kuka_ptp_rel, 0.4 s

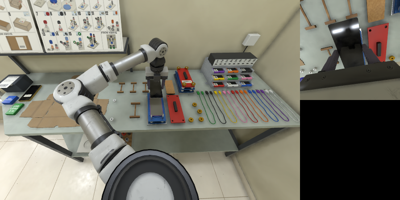R joints -50 93 80 107 84 98 120, 719 -31 127, 1 0 -100, 3 -100 0, 67. Torso joints 584. Base. Head 0 50. Camera 247 0 571, 64 0 -77, 0 -100 0

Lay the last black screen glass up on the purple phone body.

PTP_REL {A1 -6.96, A2 -2.41, A3 1.80, A4 12.76, A5 1.24, A6 -1.85, A7 -5.40}
GRIP(60.8)
